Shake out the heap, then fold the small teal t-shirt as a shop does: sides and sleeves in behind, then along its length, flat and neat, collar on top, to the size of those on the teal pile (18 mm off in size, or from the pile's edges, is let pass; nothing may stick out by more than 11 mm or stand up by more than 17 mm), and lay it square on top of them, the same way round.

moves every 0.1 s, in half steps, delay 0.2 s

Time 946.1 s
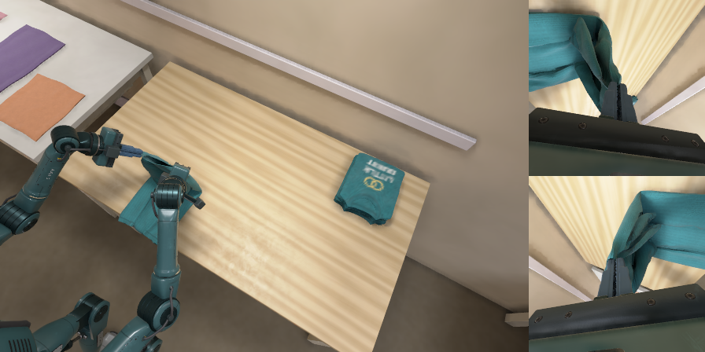C562 R443713360488571570463562431001e446716261 L407713379564571529537438569003e326719324

R480522461513498494500 L475522457512502491500
R480530465512498496500 L479528463512502491500
R482534466510498495500 L480534465509502493500
R482534466510498497500 L480532465509502493500
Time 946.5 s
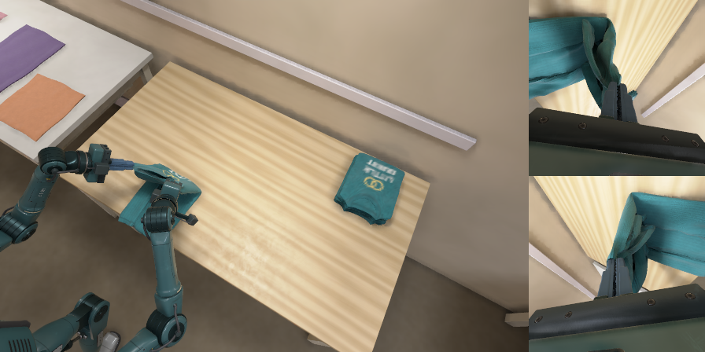C562 R439717353490565575466569436001e448726254 L402717370568565534534431564003e319729321

R482532466510498497500 L480532465509502493500
R484532467512500496500 L478532465508502494500
R483532469512498496500 L481532464508502494500
R483534469510498495500 L481532464509502493500
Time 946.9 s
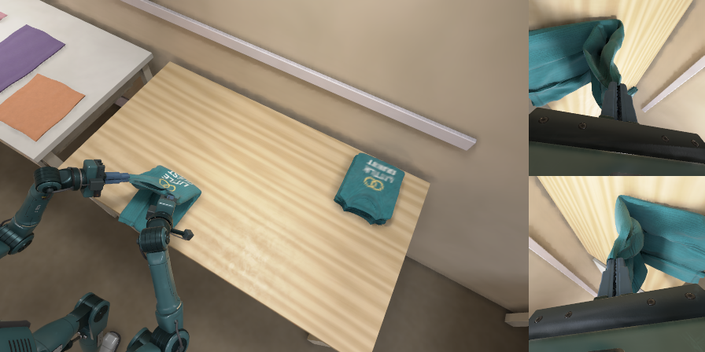C562 R434725344491558581469576442001e448738242 L398725362572558537531424558003e309743314

R485534469510498495500 L483534469509502493500
R486536474508500496500 L484534473508500494500
R487538476508500496500 L485536476508500496500
R487538476508498496500 L486538474508502494500
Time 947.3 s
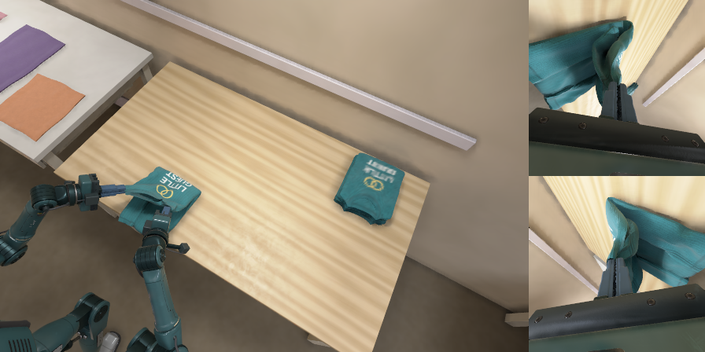C562 R431732338492552585472580448001e447746232 L394732355575552540528419552003e301751306

R488536474508498496500 L485538476508502494500
R487538476510500497500 L485538476508500494500
R487538476510500495500 L485536476508500496500
R487536476508498494500 L488536474508502496500
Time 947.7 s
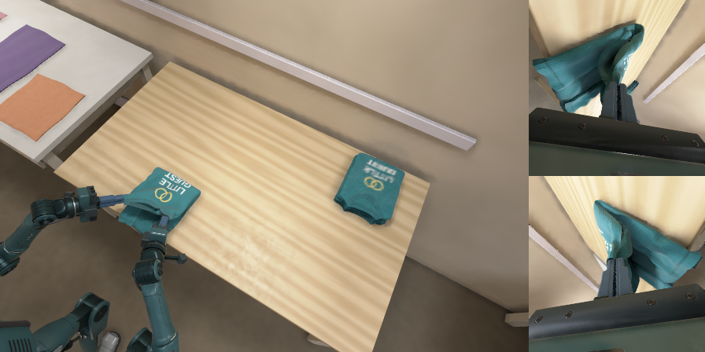C562 R428739333493548587474584452001e446751224 L391739350577547542526416548003e295756299

R490530481506498496500e479522463 L490530480506502496500e478518460
R492526487505498498500e476522472 L493524485506502496500e488518462
R493524489505500498500 L493522489506500496500
R495524490505500498500 L493522491505500498500
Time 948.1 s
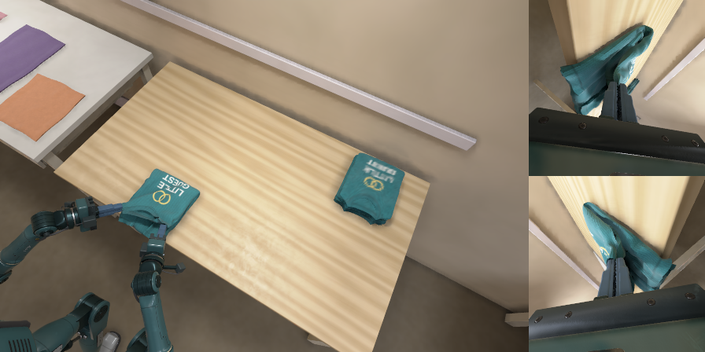C562 R426746328493543590477587457001e441757213 L389746345579542544523412542003e289761289

R493522489507500498500 L493522489503500497500
R496522488507498498500 L493522489505502498500
R496522488505498498500 L493522489506502496500
R495520490505500498500 L495520490
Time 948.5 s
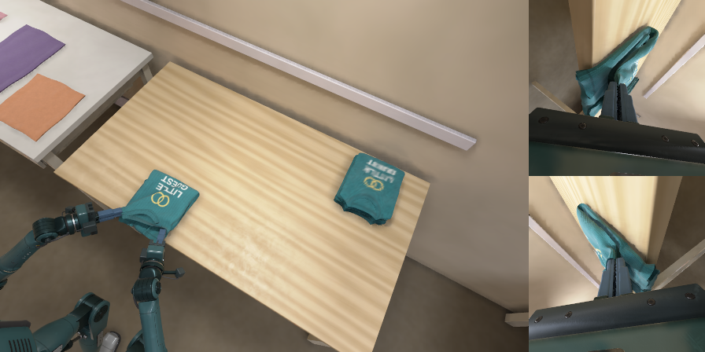C562 R424751326493539592479590461001e438759207 L387751343580539545521411539003e285763283

R496514494 L496514494503500499500
hold
R500500500
hold
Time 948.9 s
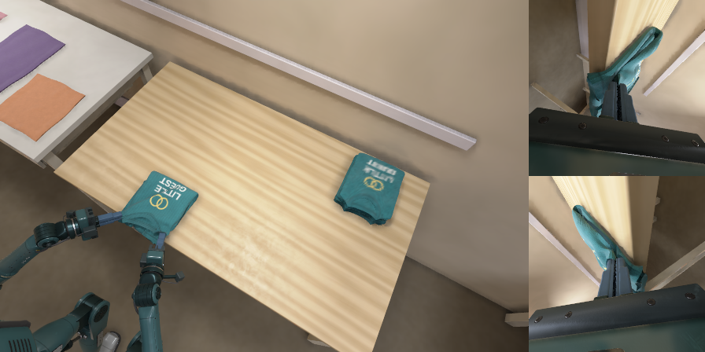C562 R424754324493536593480591463001e437760204 L386754341581537545520409537003e283763280

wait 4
R498502495
R497504490 L501502503
R496504488 L501504503
R495504490 L499504502
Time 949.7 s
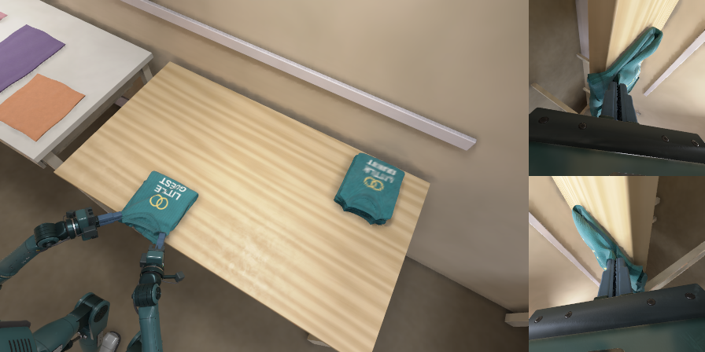C562 R423754324493537593480591463001e436761203 L386754342581537545520409537003e283763280

R498502493
hold
hold
hold
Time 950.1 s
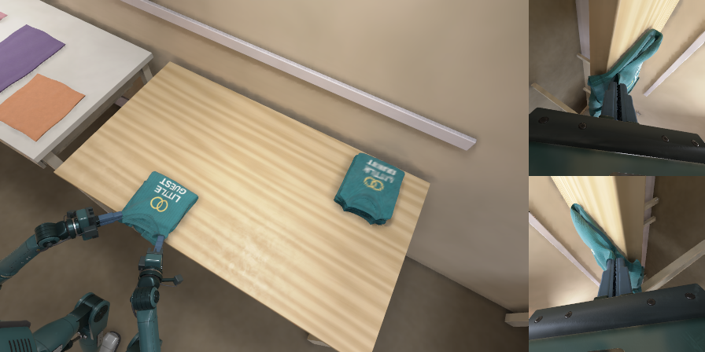C562 R423754322493537593480591463001e436761202 L386755342581537545520409537003e283763280

R500498500500500500511 L500498500500500500510
R500498500500500500517 L500496500500500500515
R498496499 L501496498
R497502497498500499504 L499498497500500500504
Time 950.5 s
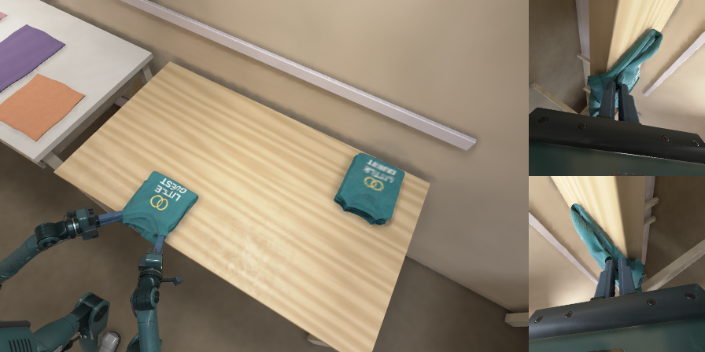C562 R423754322493536593480591463016e436761202 L386754342581537545520409537016e283763280

L499500497
R498506495 L497500497
R496504488 L493498491
R494502481e505496480 L486498485
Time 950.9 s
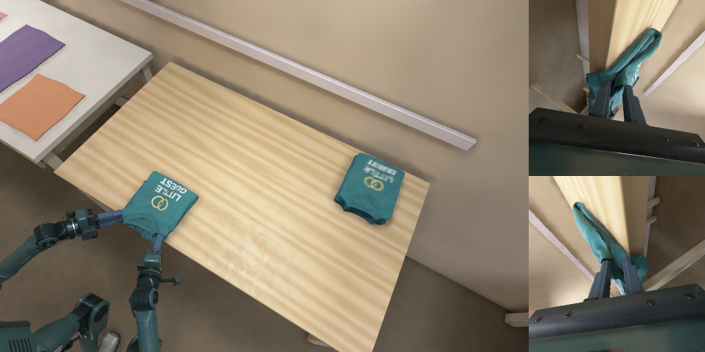C562 R423753322494536593480591463020e436761202 L386754341581537545520409537020e283763280

R493498478e505496479 L486498480
R493498478 L486498480
R493498476 L486498480
R493498476 L483498481
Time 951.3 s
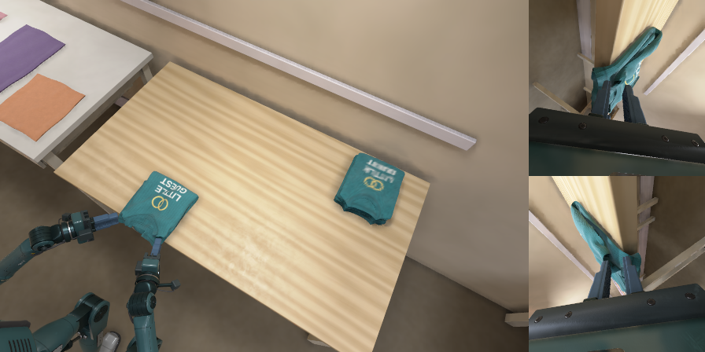C562 R421754317493537593480591463020e436761197 L383754338581537545520409537020e280764277

R493498478 L483500481e479496486
R493498478 L485498482e479496488
R493498478 L485498482e482498485
R495500479 L487498483e484498484
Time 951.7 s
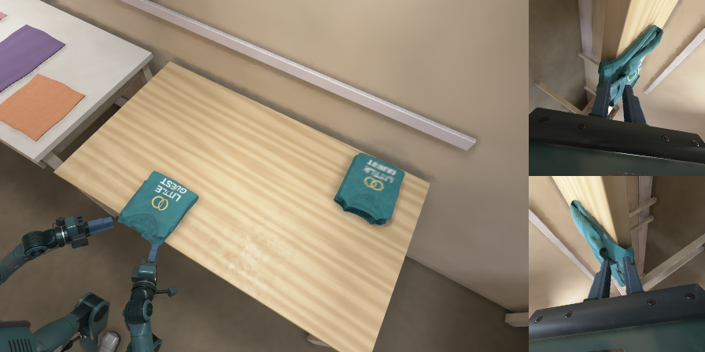C562 R419753312493537593480591463020e435760193 L380753333581537545520409537020e276763274

R496500486 L491500488e491498490
Le497500497
hold
hold
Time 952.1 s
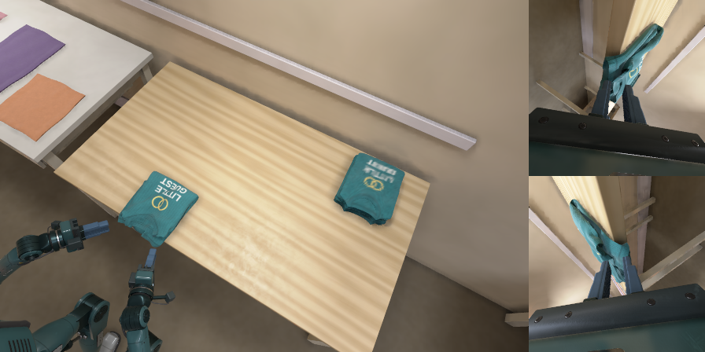C562 R419753309493537593480591463020e435760190 L378753331581537545520409537020e274763271

R503498510500500500514 L504500508500500500514
R506496519 L506500513
R508496524 L507502515
R509496522 L507500515
R507494522 L507500517
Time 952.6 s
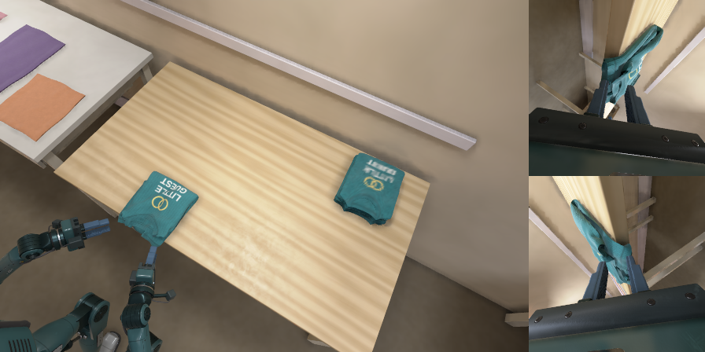C562 R420752312493537593480591463034e435761193 L379753333581537545520409537034e275763273

R507496522 L507502515
R506498519 L508502513
R505502517 L509504512
R505502517e508496513 L509504510
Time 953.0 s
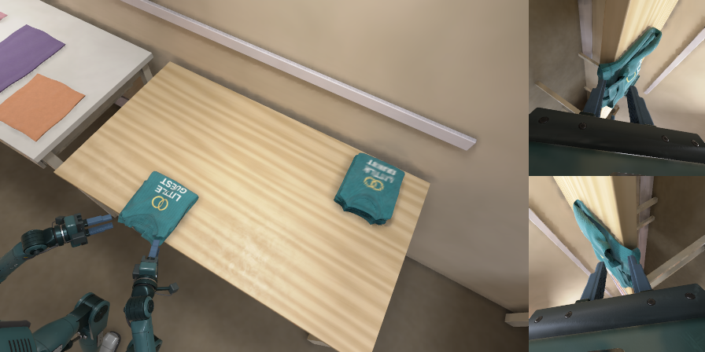C562 R421751316494537593480591463034e436761198 L380753336581537545520409537034e277763276

R505504517e510496514 L509506510
R505504515e506498513 L511506512
R503502516e502500513 L511504512
R503502516e501500515 L511502510
